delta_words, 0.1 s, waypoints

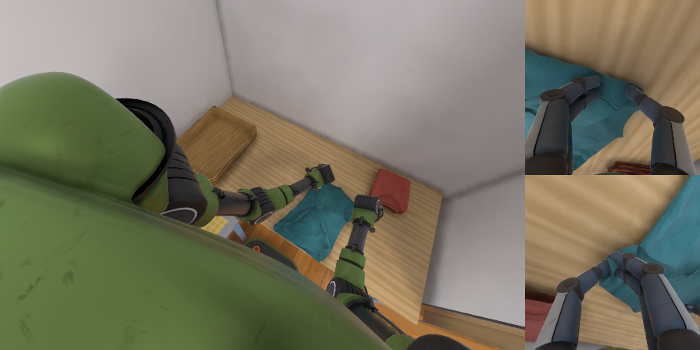R 469 880 211, 0 100 4, -100 0 6, 0, tips 0 -9 146, 12 4 146, -12 5 147. L 303 904 408, 5 100 -2, 40 0 92, 35, tips 0 27 145, 12 -25 147, -12 -25 147. Base. Camera 924, 0 89 45, 100 0 0

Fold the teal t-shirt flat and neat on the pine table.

R left 2 away 17 ccw 1t500524486i500484491m500479488 L left 5 down 3 away 14 tipaway 0 open 1t500501500i500501501m500501500 B500500500
